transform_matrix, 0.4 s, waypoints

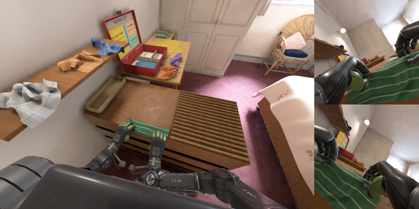R 348 83 708, 81 14 -57, 58 -5 81, 19, tips 15 31 124, 21 65 125, 4 66 125, -12 64 122, -27 66 109. L 363 223 709, 76 -30 -57, -58 6 -81, 4, tips 16 -43 120, 21 -60 123, 4 -65 124, -12 -64 121, -27 -66 109. Base. Head 12 50. Camera 95 18 1309, 63 13 -77, 21 -98 0
right matrix: -0.086 0.583 0.808 0.348 0.988 -0.055 0.145 0.083 0.128 0.811 -0.571 0.708; gripper: 0.019; thumb: 0.015 0.031 0.124; index: 0.021 0.065 0.125; middle: 0.004 0.066 0.125; ring: -0.012 0.064 0.122; little: -0.027 0.066 0.109
left matrix: -0.279 -0.584 0.762 0.363 -0.951 0.062 -0.302 0.223 0.129 -0.809 -0.573 0.709; gripper: 0.004; thumb: 0.016 -0.043 0.120; index: 0.021 -0.060 0.123; middle: 0.004 -0.065 0.124; ring: -0.012 -0.064 0.121; little: -0.027 -0.066 0.109
base: 0.000 0.000 0.000
head: 0.208 0.872

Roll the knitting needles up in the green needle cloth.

right matrix: -0.077 0.633 0.770 0.346 0.988 -0.057 0.146 0.084 0.136 0.772 -0.621 0.710; gripper: 0.012; thumb: 0.015 0.035 0.124; index: 0.021 0.061 0.125; middle: 0.004 0.062 0.125; ring: -0.012 0.060 0.122; little: -0.027 0.062 0.109
left matrix: -0.271 -0.633 0.725 0.360 -0.952 0.062 -0.301 0.224 0.145 -0.772 -0.619 0.711; gripper: 0.000; thumb: 0.017 -0.056 0.115; index: 0.021 -0.051 0.121; middle: 0.004 -0.059 0.123; ring: -0.012 -0.060 0.121; little: -0.027 -0.062 0.109
head: 0.206 0.872
